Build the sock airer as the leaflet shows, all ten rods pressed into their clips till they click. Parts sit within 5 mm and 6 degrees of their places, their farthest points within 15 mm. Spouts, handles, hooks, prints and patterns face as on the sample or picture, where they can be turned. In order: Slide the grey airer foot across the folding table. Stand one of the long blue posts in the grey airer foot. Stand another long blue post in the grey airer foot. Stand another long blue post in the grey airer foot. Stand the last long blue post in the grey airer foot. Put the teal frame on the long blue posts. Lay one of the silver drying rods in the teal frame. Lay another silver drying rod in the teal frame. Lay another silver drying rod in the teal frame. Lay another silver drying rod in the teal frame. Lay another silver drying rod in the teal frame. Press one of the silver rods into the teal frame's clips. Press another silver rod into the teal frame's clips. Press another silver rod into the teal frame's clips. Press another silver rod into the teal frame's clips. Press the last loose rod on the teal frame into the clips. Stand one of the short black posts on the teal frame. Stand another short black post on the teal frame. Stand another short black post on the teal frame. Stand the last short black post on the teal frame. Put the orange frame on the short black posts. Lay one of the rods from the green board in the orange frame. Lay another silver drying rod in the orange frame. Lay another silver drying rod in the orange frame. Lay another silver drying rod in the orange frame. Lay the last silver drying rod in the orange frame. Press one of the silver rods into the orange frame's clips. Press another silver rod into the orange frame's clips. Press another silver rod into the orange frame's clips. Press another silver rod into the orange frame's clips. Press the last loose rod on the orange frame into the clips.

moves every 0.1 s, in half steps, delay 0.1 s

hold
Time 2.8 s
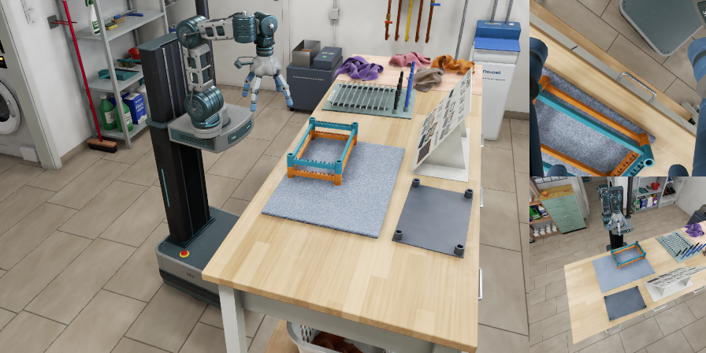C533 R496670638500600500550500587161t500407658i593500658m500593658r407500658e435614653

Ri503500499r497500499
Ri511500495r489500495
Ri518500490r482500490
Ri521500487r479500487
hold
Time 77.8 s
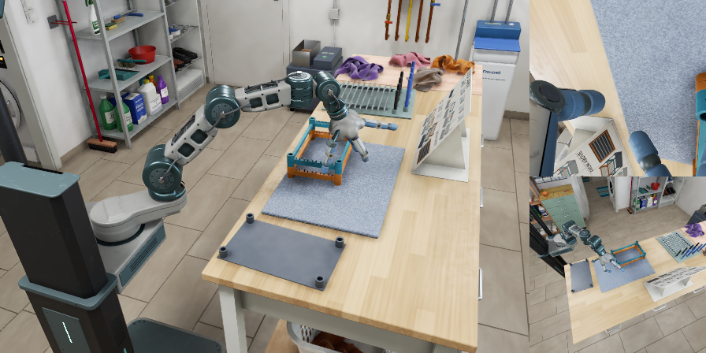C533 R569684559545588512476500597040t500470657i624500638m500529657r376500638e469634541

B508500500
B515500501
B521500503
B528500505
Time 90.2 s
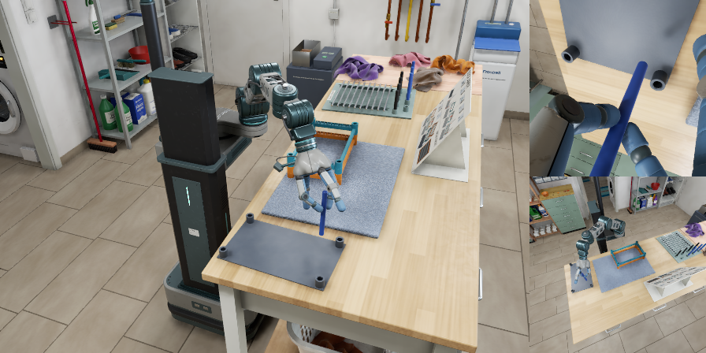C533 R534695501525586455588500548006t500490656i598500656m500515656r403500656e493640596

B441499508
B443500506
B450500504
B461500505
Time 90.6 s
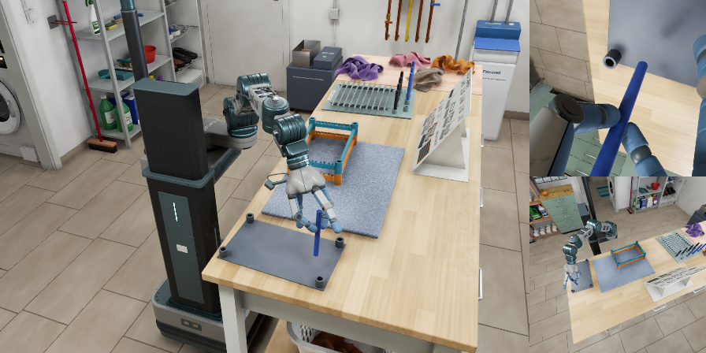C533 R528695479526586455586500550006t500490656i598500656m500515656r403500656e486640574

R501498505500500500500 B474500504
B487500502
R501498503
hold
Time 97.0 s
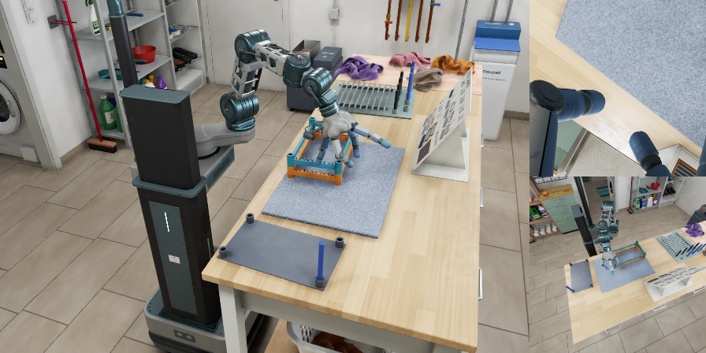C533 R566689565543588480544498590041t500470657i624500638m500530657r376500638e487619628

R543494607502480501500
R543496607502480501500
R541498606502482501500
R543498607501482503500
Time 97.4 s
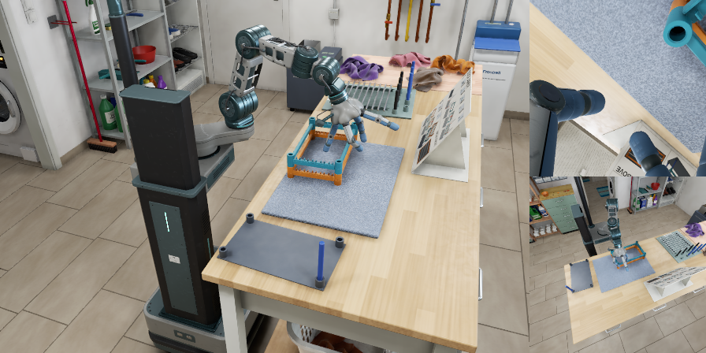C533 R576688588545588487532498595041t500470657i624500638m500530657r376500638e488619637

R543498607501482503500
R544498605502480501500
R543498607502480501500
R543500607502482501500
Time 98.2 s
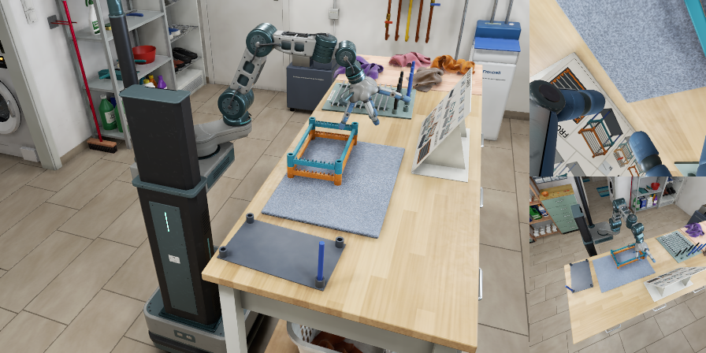C533 R595688632544590500505498600041t500470657i624500638m500530657r376500638e497622648

R543500607499482502500
R543500607500482500500
R543500607500480500500
R543500607500480500500
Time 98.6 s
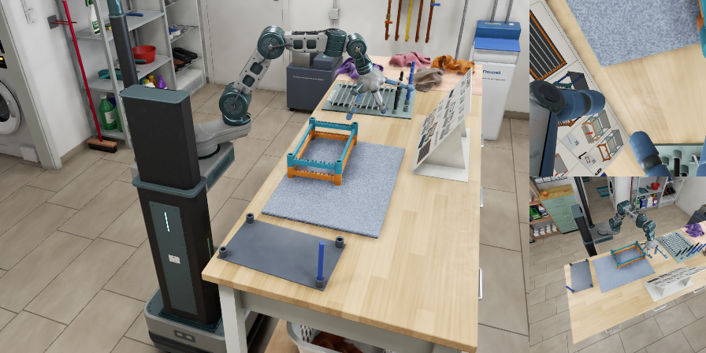C533 R605688655543590505492498600041t500470657i624500638m500530657r376500638e506628655

R542500604498482499500
R541500597498484499500
R534498582498486499500
R525500558500490500500
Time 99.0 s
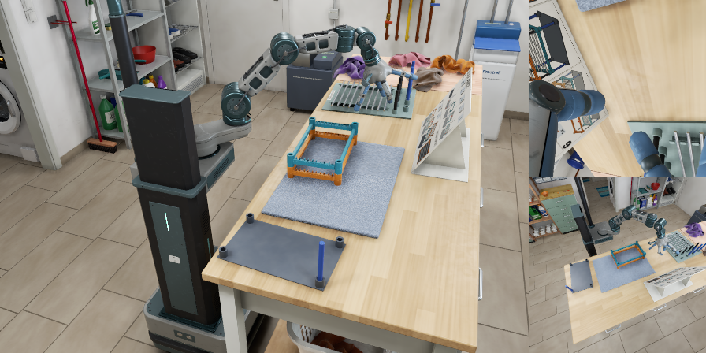C533 R614688676541591509480500598041t500470657i624500638m500530657r376500638e517638661

R513498530
hold
hold
hold
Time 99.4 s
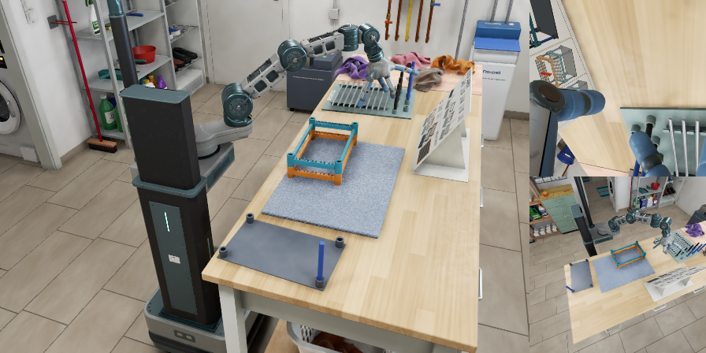C533 R616688682541591510476500597041t500471657i624500638m500530657r376500638e520641662

hold
B503500500
R500500500 B510500500
B521500499
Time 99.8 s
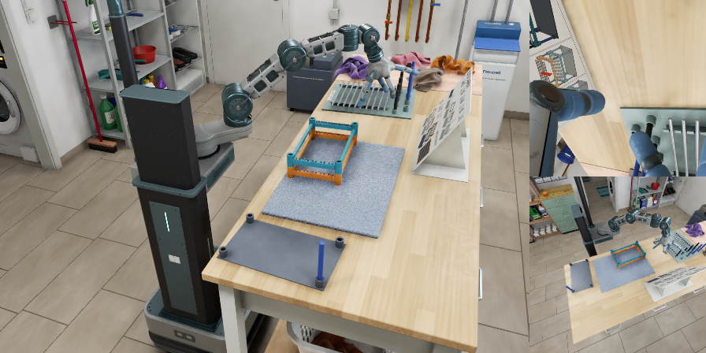C533 R617687682541591510476499597041t500470657i624500638m500530657r376500638e520641664

B533500498
B543500496
B550500495
B557500495
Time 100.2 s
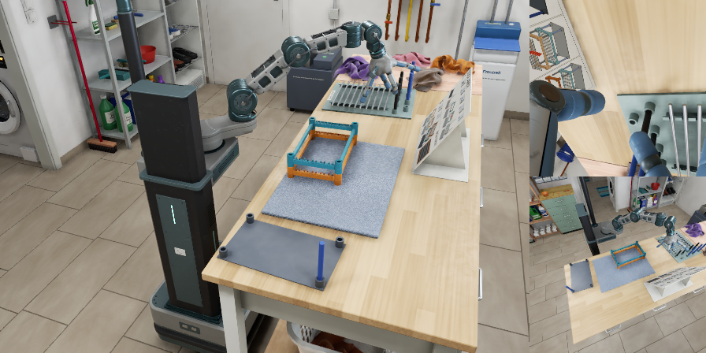C533 R623688696541591510477499597041t500470657i624500638m500530657r376500638e527641679

B562500495
B565499494
B565499494
B564500496
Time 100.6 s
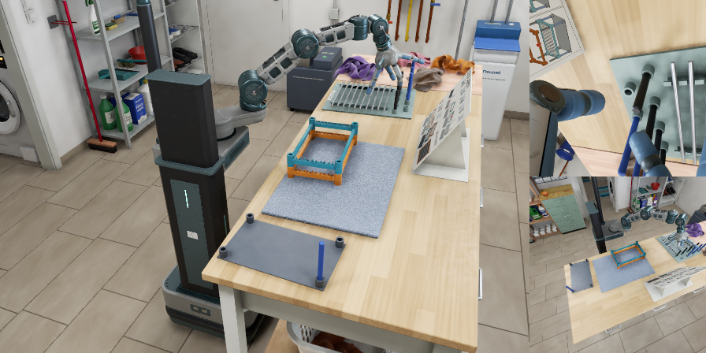C533 R634688718541591509479500598041t500471657i624500638m500530657r376500638e538641704

B561500498
B556500496
B548500496
B539500497
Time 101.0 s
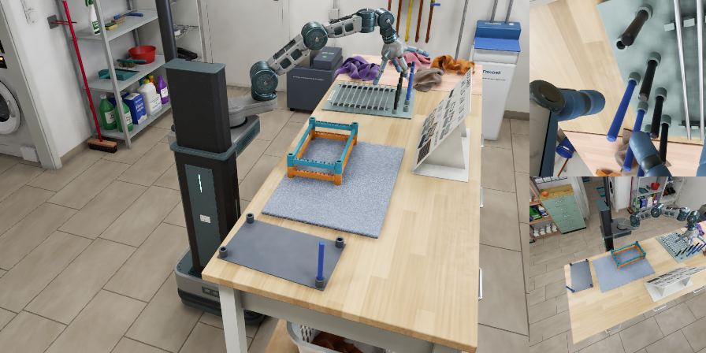C533 R644688740541591509480500598041t500471657i624500638m500530657r376500638e547641726

B529500497
B518500498
B508500499
hold
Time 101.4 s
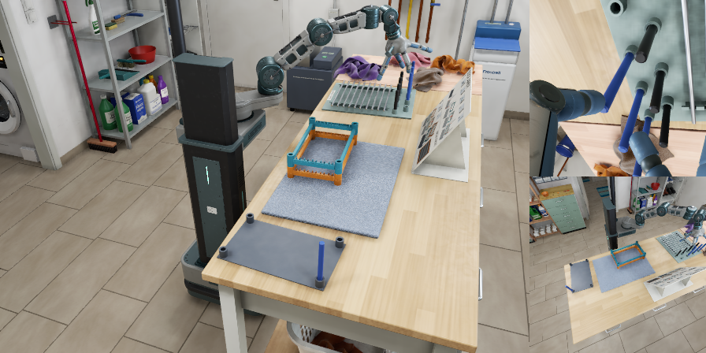C533 R649688749541591508481500598041t500471657i624500638m500530657r376500638e551641733

hold
hold
hold
R503500490 B500500500
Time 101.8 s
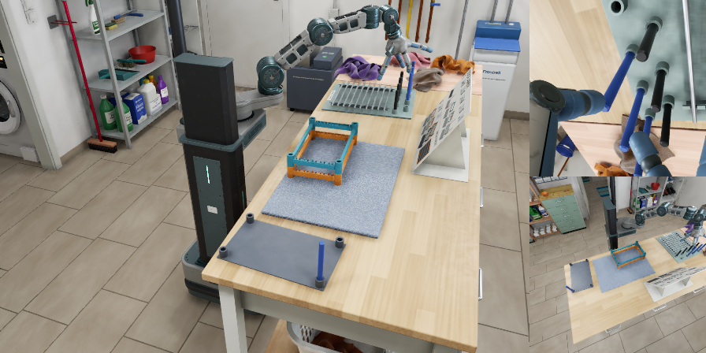C533 R649688749541591509481500598041t500471657i624500638m500530657r376500638e551641733

R508500482500502500500
R507500483
hold
hold
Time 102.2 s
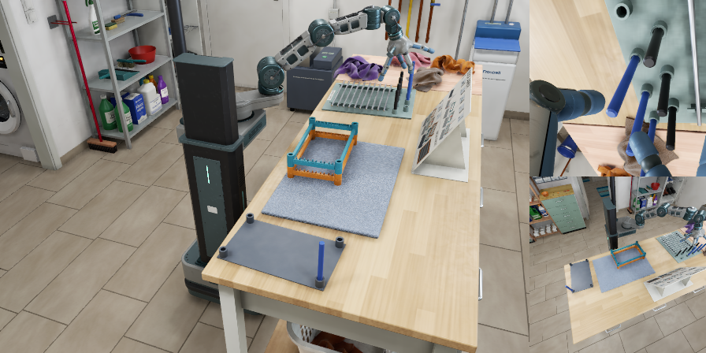C533 R650688746541591508482500598041t500471657i624500638m500530657r376500638e552642731

hold
hold
R506516501t500504500m500496500
R511530504
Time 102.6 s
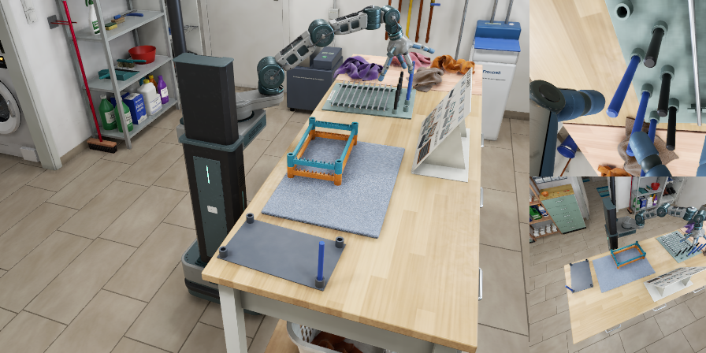C533 R650688746542591508481500598040t500471657i624500638m500530657r376500638e552642732

R514540503t500504500
R514542503t500504500m500496500
R513542501t500504500
R514542503t500504500m500496500
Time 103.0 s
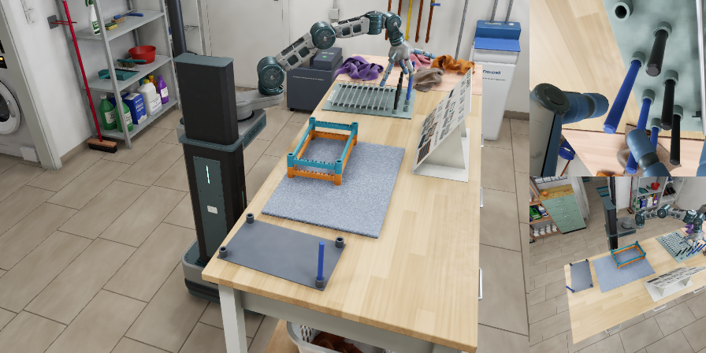C533 R653696747541591508482500598030t500476657i624500638m500525657r376500638e555646732

R510534503t500504500m500496500
R506526501t500504500
R503514499t500504500m500496500
Rt500505500m500496500
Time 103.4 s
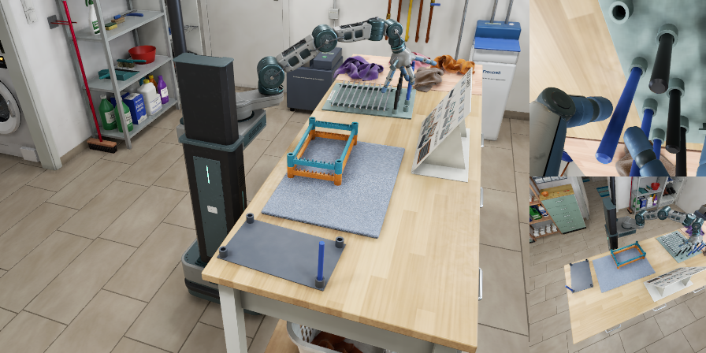C533 R655703747542591508481500598021t500481657i624500638m500521657r376500638e556648732

Rt500505500
Rt500505500m500496500
Rt500505500m500496500
Rt500501500m500499500
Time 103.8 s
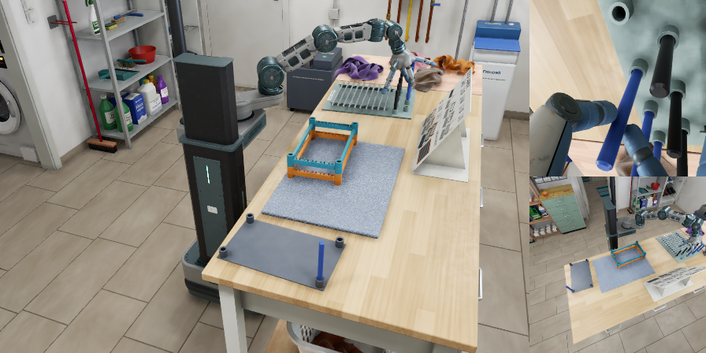C533 R655703747542591508481500598012t500487658i624500638m500517657r376500638e556648732

Rt500513492i498500501m500479488r502500502
Rt500526481i495500504m500461470r504500504
Rt500533473i493500506m500452455r507500506
R500490500t500531474i493500505r507500505
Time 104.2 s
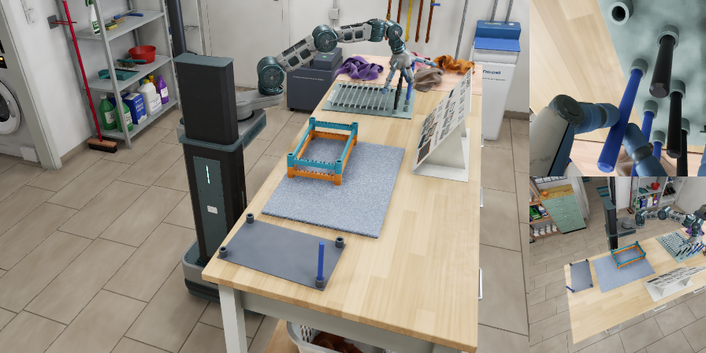C533 R655703747542591508481500598007t500490656i621500641m500516657r379500640e556648732

R500474500t500531475i493500505r507500505
R497460498500502500500i493500505m500453455r507500505
R493452496500504500500t500530476i493500505r507500505
R488454481502508501500i493500505r507500505
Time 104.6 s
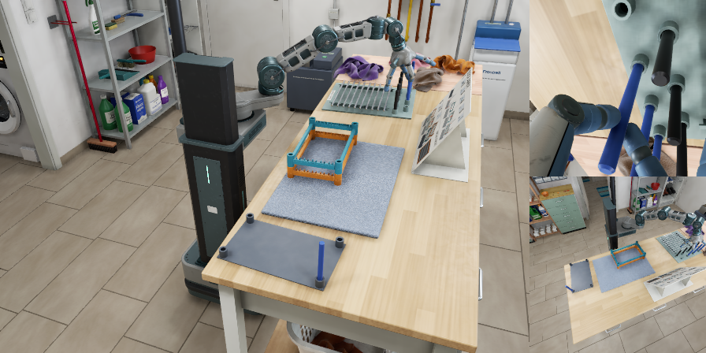C533 R654698747542591508482499598006t500490655i612500647m500516657r387500647e556647732

R484460459502514501500i493500504r507500504
R480466431502520501500i493500504r507500504
R476468413502524501500i492500504r508500504
R475470398502526501500
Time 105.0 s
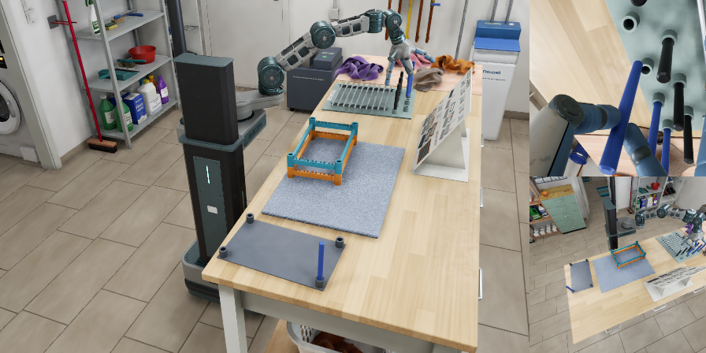C533 R650690737542591505493498600006t500490655i604500652m500516657r396500652e551639728

R478472393501528503500i495500503r505500503
R474474396501528503500
R469476397500528500500
R458476400500528500500
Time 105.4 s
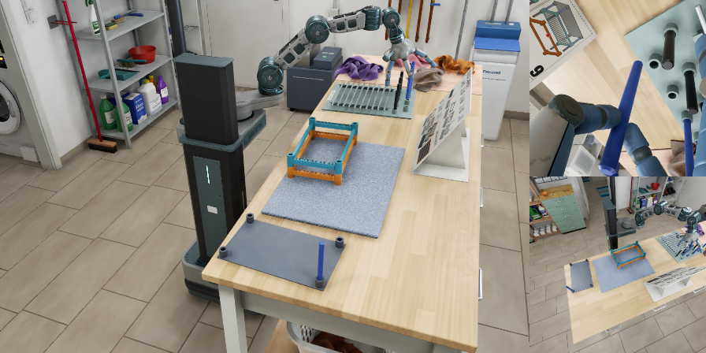C533 R644684715541591497514497599006t500490655i598500656m500516657r401500655e545633721

R449478404502528501500
R442482407501528503500t500530477i499500500m500452454r501500501
R435484412501526503500
R425486421500526500500
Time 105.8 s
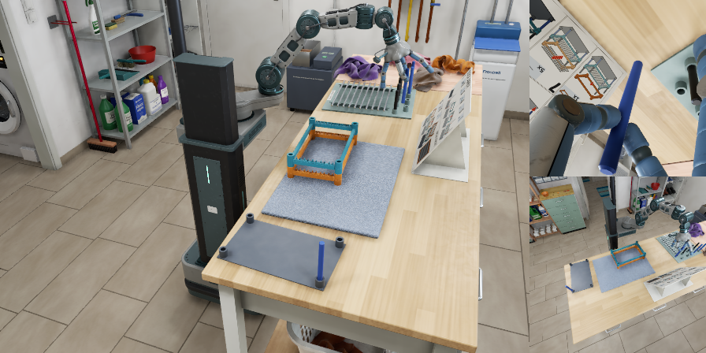C533 R633680694540591490533496594006t500490655i597500656m500515657r402500656e535626717

R418490426500528500500
R411492433502528501500r499500499
R409494437502528501500
R407496440502528501500
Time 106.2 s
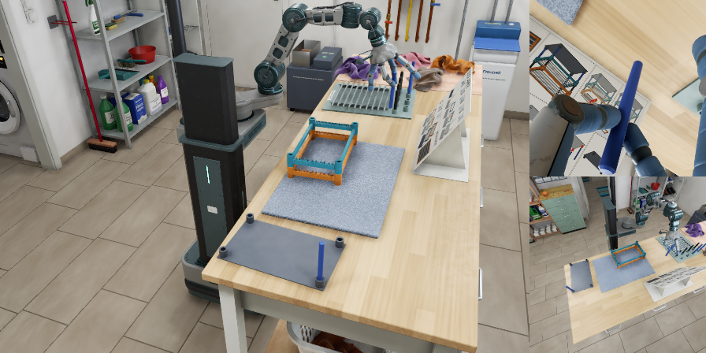C533 R615678680538591483551494586006t500490655i597500656m500515657r402500656e521619718

R405496444502528501500m500452453r501500500
R406496442501528503500
R405494441499528502500
R405496441499528502500
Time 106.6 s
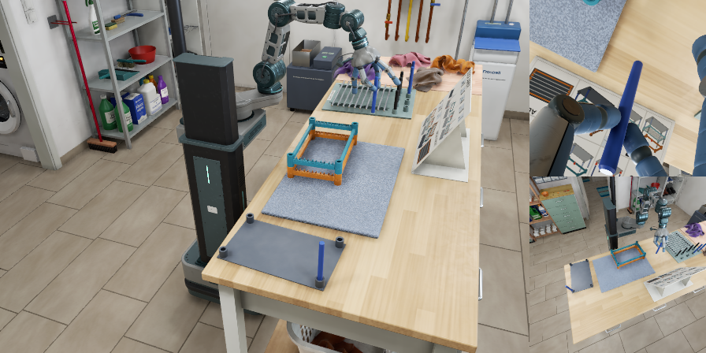C533 R595677668534591477567494574006t500490655i597500656m500515656r403500656e509616721

R406496442499528502500
R407496440499528502500
R407496440499528502500
R406494442499528502500
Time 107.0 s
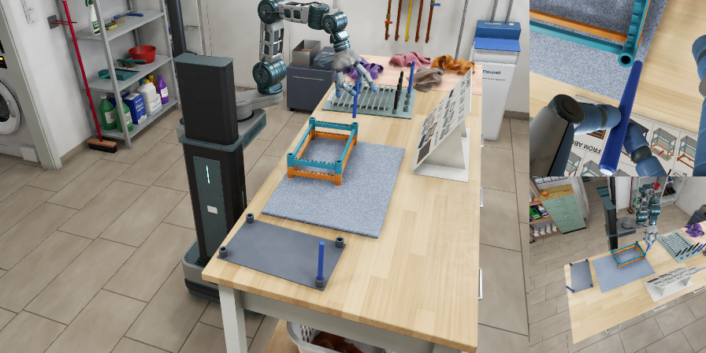C533 R574676656529591470581494559006t500490655i597500656m500515656r403500656e501614724

R406494442499528502500
R406496442498528503500t500529478m500452452
R406496442498528503500
R406496442498530503500
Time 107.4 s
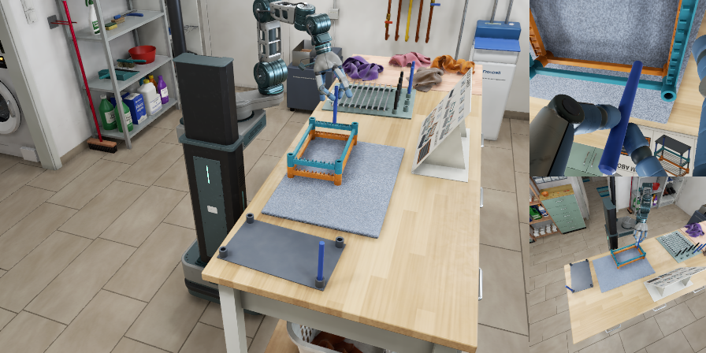C533 R554675644521591464591495541006t500490655i597500656m500515656r403500656e498614726

R406496442498530503500
R408498443499528506500
R411496442499528506500
R423496449498524503500
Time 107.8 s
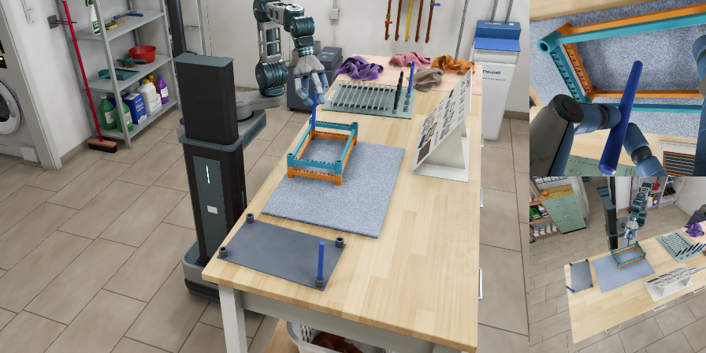C533 R533674632511591460598498522006t500490655i597500656m500515656r403500656e499614724

R439496461498520503500
R460498477498512503500
R483500490499506502500
R497500498
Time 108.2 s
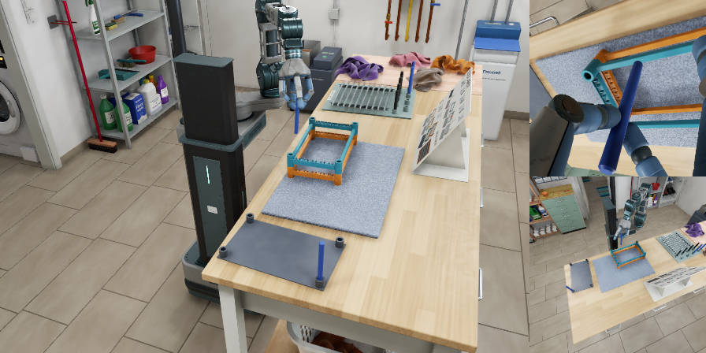C533 R522674625504591458600500510006t500490655i597500656m500515656r403500656e500614722

hold
hold
hold
B496500500
B488500501
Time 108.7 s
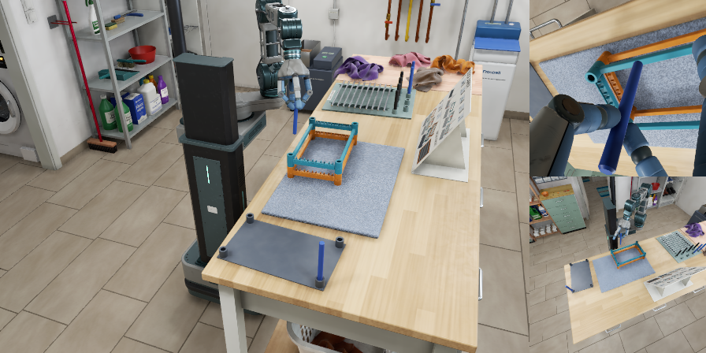C533 R522674625504591458600500509006t500490655i597500656m500515656r403500656e500614722

B479500502
B470500502
B463500503
Rt500529479m500452451 B456500504
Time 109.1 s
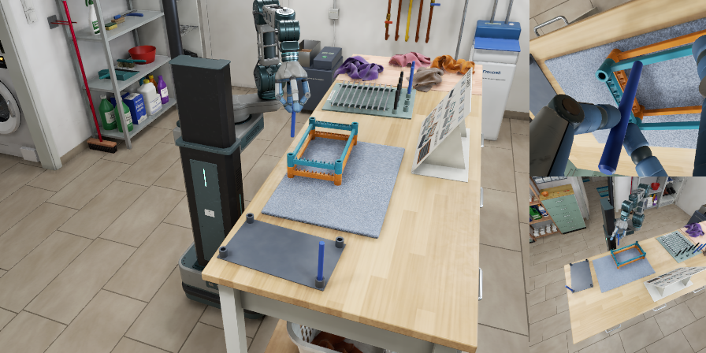C533 R518674616504591458600500509006t500490655i597500656m500515656r403500656e495614711

B449500505
B443500505
B439500505
B435500505
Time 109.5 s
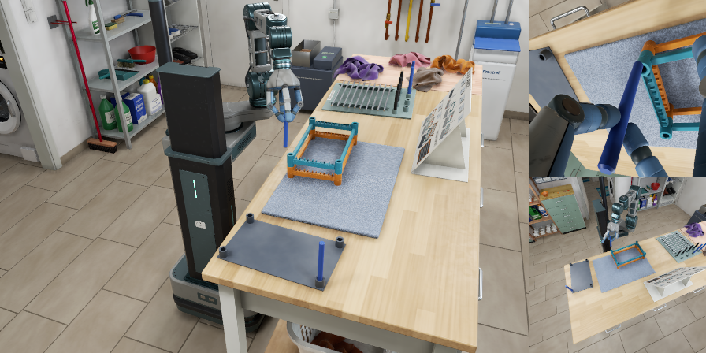C533 R510674596505591458599500511006t500490656i597500656m500515656r403500656e485614689

B432499506
B431499506
B431499505
B431500503
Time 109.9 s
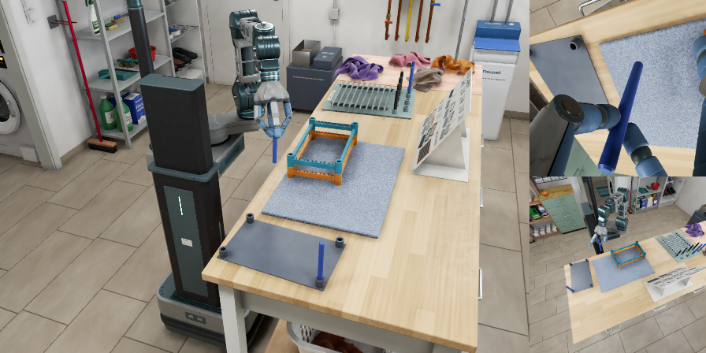C533 R500674569505591458599500513006t500490656i597500656m500515656r403500656e474614662

B433500504
B436500505
B440500506
B445500504
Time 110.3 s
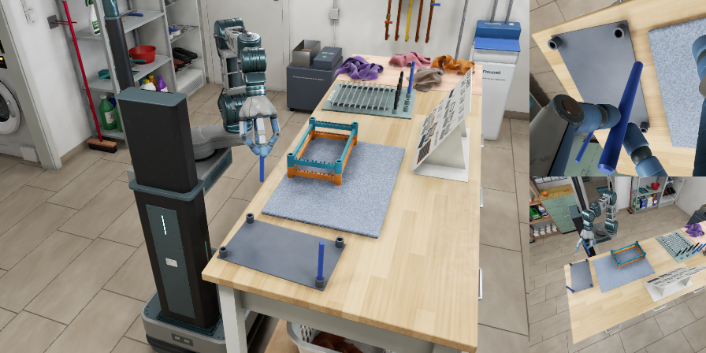C533 R491674543506591458599500514006t500490656i597500656m500515656r403500656e464614636

B451500504
B457500504
B464500503
B472500502
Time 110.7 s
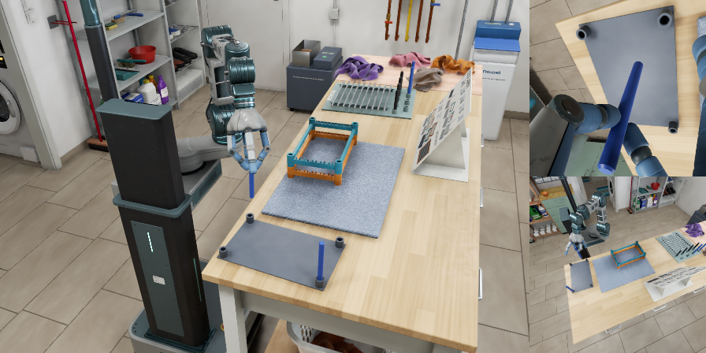C533 R485674524506591459599500515006t500490656i597500656m500515656r403500656e457614618

B481500502
B490500501
hold
Rt500528479m500452450
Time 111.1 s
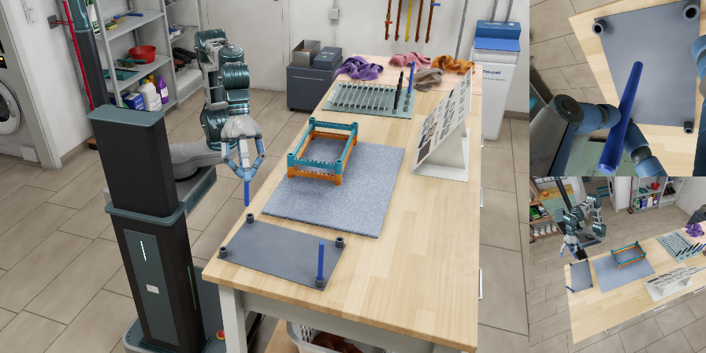C533 R483674518507591459599500515006t500490656i597500656m500515656r403500656e455614613

hold
hold
R487512490 B500500500
R473526482
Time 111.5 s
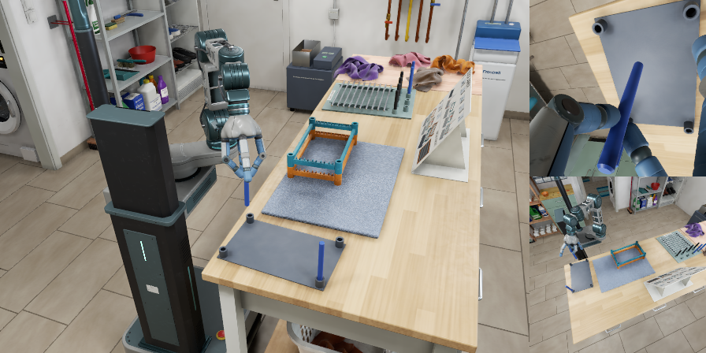C533 R483674518507591458599500515006t500490656i597500656m500515656r403500656e455614613

R455542470
R446550462
R440556459
R441556462
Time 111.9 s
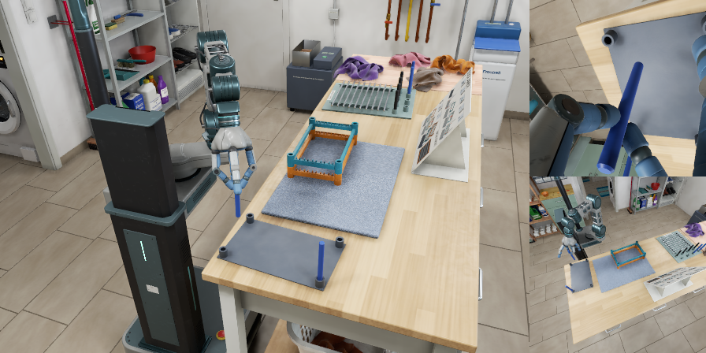C533 R473683511507591459599500516006t500490656i597500656m500515656r403500656e457614608

R452546468
R464532477
R480518486
R493506496
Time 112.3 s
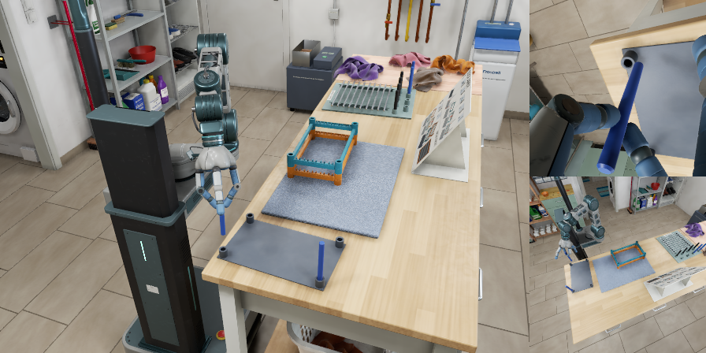C533 R464692506507591459599500515006t500490656i597500656m500515656r403500656e457614602

hold
hold
hold
R501504489501498498500
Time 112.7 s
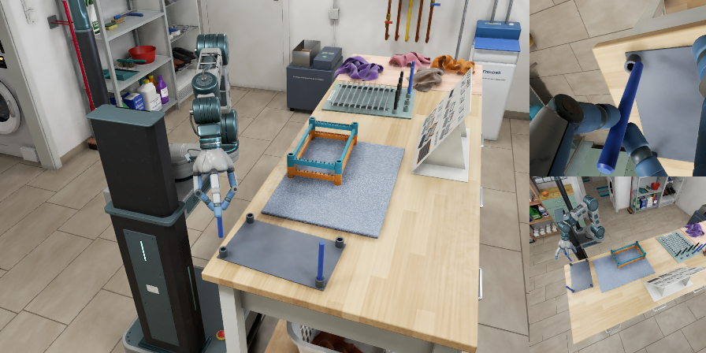C533 R463692505507591458599500515006t500490656i597500656m500515656r403500656e457614602

R503510479
R502514471502498497500
R502516471500496496500
R500520479500496496500
